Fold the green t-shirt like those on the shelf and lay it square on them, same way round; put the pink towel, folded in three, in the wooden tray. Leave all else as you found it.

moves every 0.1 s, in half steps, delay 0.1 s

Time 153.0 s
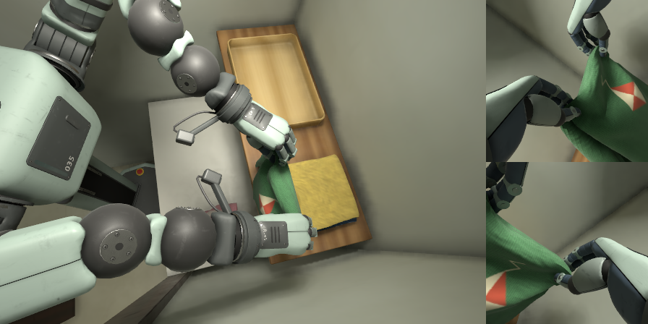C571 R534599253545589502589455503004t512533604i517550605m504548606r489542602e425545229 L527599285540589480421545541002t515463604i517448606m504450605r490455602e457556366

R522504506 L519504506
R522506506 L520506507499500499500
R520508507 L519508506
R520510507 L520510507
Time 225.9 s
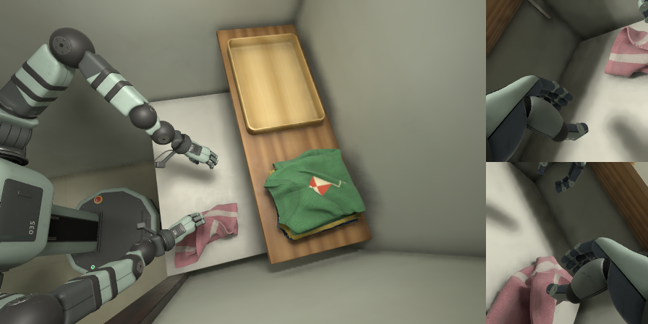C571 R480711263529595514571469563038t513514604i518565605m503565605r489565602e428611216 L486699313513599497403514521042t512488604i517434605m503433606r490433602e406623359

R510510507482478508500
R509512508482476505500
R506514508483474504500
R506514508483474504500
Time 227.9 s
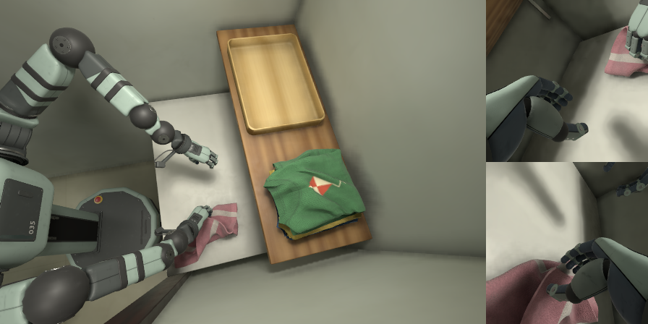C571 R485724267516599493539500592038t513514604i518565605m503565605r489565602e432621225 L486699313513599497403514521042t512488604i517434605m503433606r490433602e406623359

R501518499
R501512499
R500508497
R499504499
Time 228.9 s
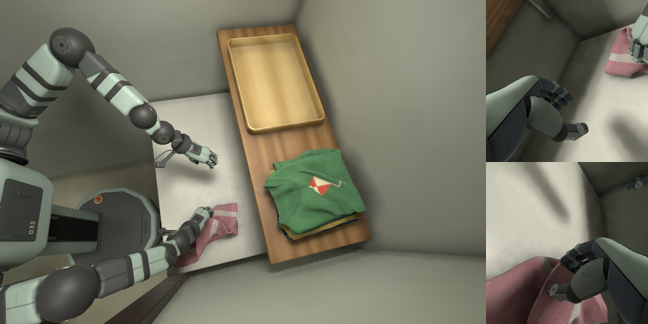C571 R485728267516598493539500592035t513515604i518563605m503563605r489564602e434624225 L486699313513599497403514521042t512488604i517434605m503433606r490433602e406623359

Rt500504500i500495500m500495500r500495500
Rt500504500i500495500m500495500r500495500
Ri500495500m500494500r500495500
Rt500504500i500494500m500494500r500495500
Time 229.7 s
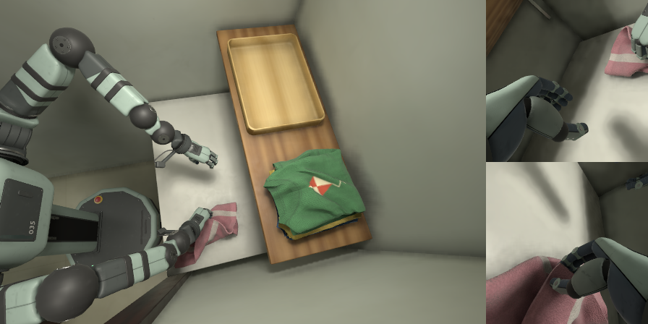C571 R485728267516598493539500592013t513524604i518550606m503550606r489551602e434624225 L486699313513599497403514521042t512488604i517434605m503433606r490433602e406623359

Rt500505500i500494500m500494500r500495500
Rt500505500i500494499m500494499r500495500
Rt500505500i500494499m500493499r500495500
Rt500505500i500494499m500494500r500494500
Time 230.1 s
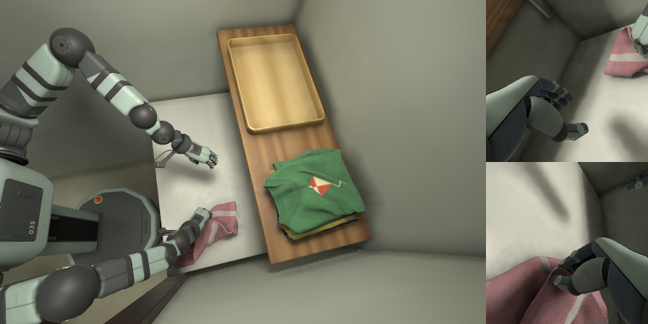C571 R485728267516598493539500592002t513528605i518543606m503543606r489545602e434624225 L486699313513599497403514521042t512488604i517434606m503433606r490433602e406623359

Rt500507500r500494500
Rt500506499i500497499m500497499r500495500
Rt500512496i499494498m501495497
Rt501519493i498489496m501492496
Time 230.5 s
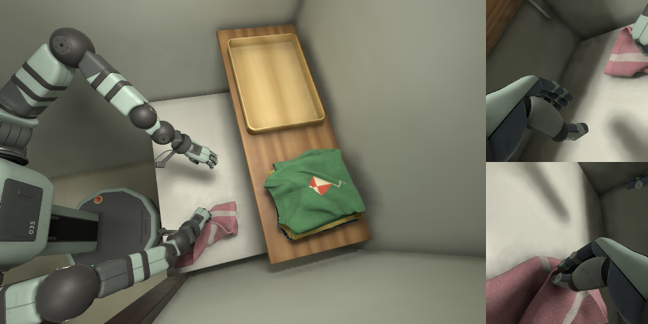C571 R485728267516598493539500592000t513529606i519543606m503541607r489539603e434624225 L486699313513599497403514521042t512488604i517434605m503433606r490433602e406623359

Rt502524490i498486494m501491495
hold
hold
Rt503523491
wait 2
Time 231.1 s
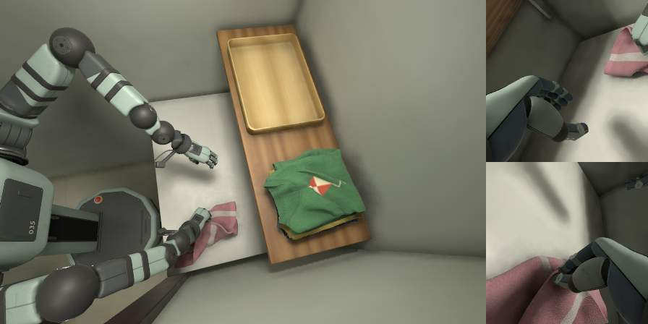C571 R485728267516598493539500592000t512530605i515542605m502540606r489538602e434624225 L486699313513599497403514521042t512488604i517434605m503433606r490433602e406623359

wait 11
R497490497501502499500 L501500496
R496480496501504499500 L504502493
R496470496503508497500 L507504490
R493464496504510498500 L512508487
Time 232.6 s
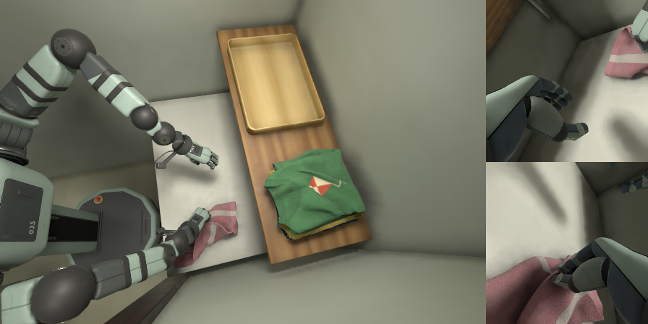C571 R485725267517598494541499591000t512530605i515542605m502540606r489538602e433622225 L487699312513599497403514521042t512488604i517434606m503433606r490433602e407623358

R488456492505514497500 L520516480501502499500
R484454488508518494500 L527520473
R479458484511522491500 L531524469500504500500
R478466483511524491500 L531526466500504500500
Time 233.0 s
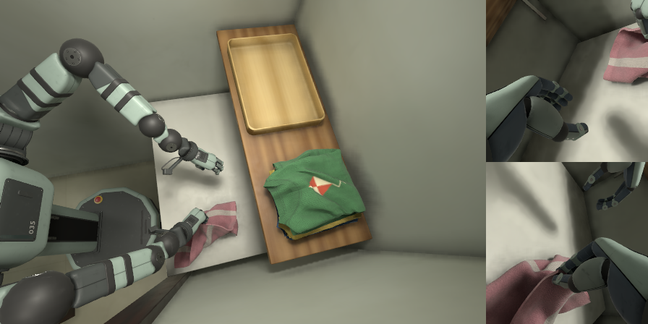C571 R482715265521598497553491584000t512530605i515542605m502540606r489538602e427612222 L493704306513599497404514523042t512488604i517434606m503433606r490433602e413626352

R476472482512524492500 L531528466500504500500
R475476477509522492500 L531528466499504499500
R473480476509520492500 L531530466499504499500
R475484477509520492500 L529530467501504499500
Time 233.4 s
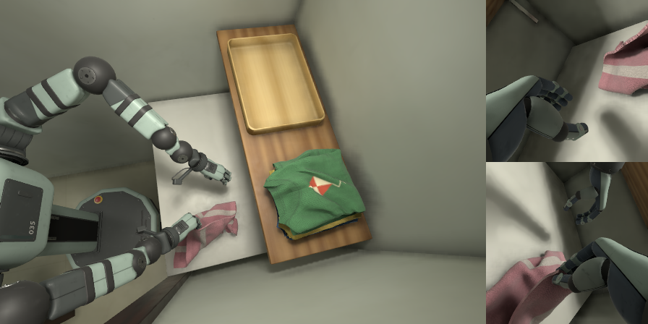C571 R478710261526597501565482574000t512530605i515542605m502540606r489538602e424607221 L499710300513599496404514526042t512488604i517434605m503433606r490433602e418630346

R476490482508516494500 L524526470501504499500
R479494481505512494500 L520520475
R484498485504510496500 L514516481500502500500
R488498489503508497500 L509512487
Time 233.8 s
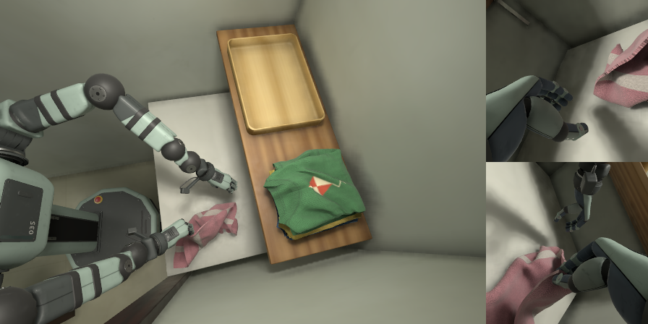C571 R473709257530595503572475564000t511530605i515542605m502540606r489538602e422604219 L505716293513599496405514528042t512488604i517434605m503433606r490433602e424637337

R493498496
L499500499
hold
L499498499
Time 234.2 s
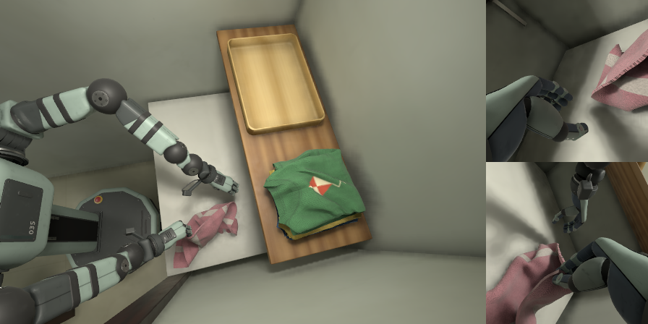C571 R472709256531595503573474563000t511530605i515542605m502540606r489538602e421604219 L506717293513599496405514528042t512488604i517434606m503433606r490433602e424638336

hold
L497498497500502500500
L500498494500506500500
L501498490500512500500
L503500484501516501500
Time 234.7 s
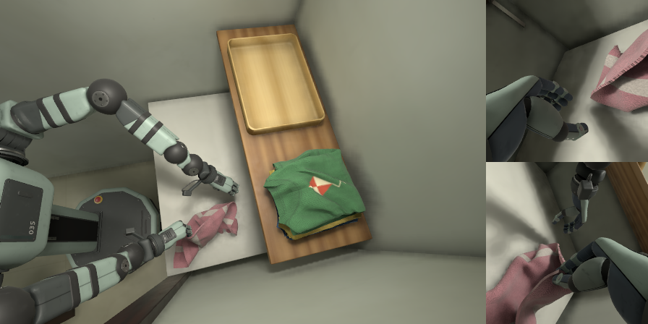C571 R472709256531595503573474563000t511530605i515542605m502540606r489538602e421604219 L506717292513599496406514530042t512488604i517434605m503433606r490433602e424638336

L505500480501520501500
L506500476501524501500
L506500476500526503500
L506502478500528503500
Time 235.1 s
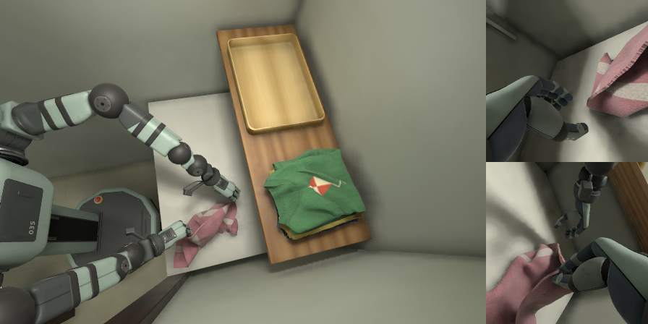C571 R472709256531595503573474563000t511530605i515542605m502540606r489538602e421604219 L508717287511599495412512547042t512488604i517434605m503433606r490433602e426640332

L506506478501528501500
L507514480501524501500
L505524483500520503500
L501532490501514501500
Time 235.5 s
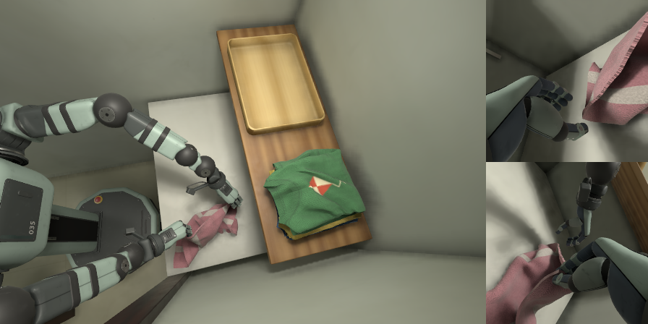C571 R472709256531595503573474563000t511530605i515542605m502540606r489538602e421604219 L509720283508599494423510563042t512488604i517434605m503433606r490433602e428646327

L500534494501508501500
L499530499
L497524500
L497518500
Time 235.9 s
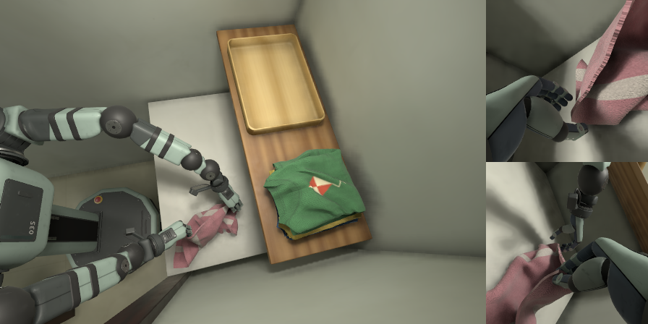C571 R472709256531595503573474563000t511530605i515542605m502540606r489538602e421604219 L510727281506600494426509567042t512488604i517434605m503433606r490433602e428652324

L497510500
L497502500
hold
hold
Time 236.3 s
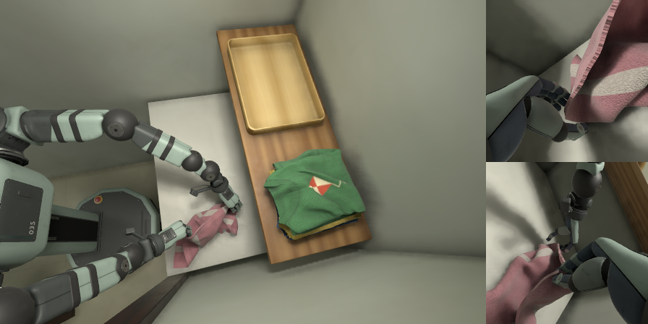C571 R472709256531595503573474563000t511530605i515542605m502540606r489538602e421604219 L510729281506600494426509567042t512488604i517434606m503433606r490433602e428653324

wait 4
Lt500496500i500503500m500504500r500503500
Lt500494500i500505500m500506500r500505500
Li500505500
Lt500495500i500506500m500506500r500505500
Lt500496500i500506500m500506500r500505500
Lt500496500i500506500m500506500r500505500
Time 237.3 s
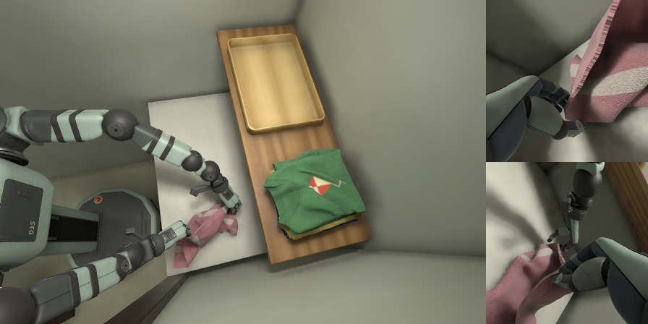C571 R472709256531595503573474563000t511530605i515542605m502540606r489538602e421604219 L510729281506600494426509567029t513481604i517440606m503440606r490439602e428653324

Lt500496500i500506500m500506500r500505500
Lt500496500i500506500m500506500r500505500
Lt500496500i500506500m500506500r500505500
Lt500496500i500506500m500506500r500505500
